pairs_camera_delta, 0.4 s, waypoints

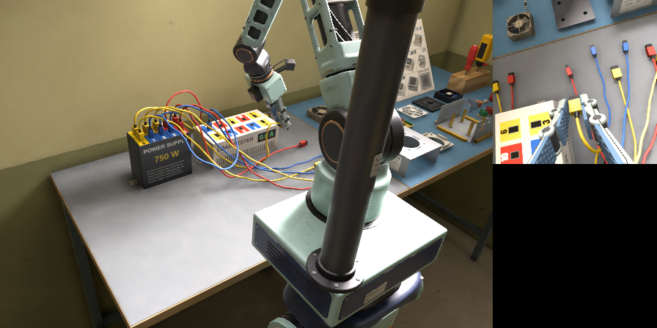R 105 -130 1261, 35 58 74, 58 49 -65, 20. Base. Camera 717, 4 -83 -55

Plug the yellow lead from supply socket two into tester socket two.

position x=-96 y=-27 z=-45 rotation rx=-14.5 ry=-12.0 rz=+16.9 grip=-9 | base forward=+0 left=+0 turn_left=+0.0
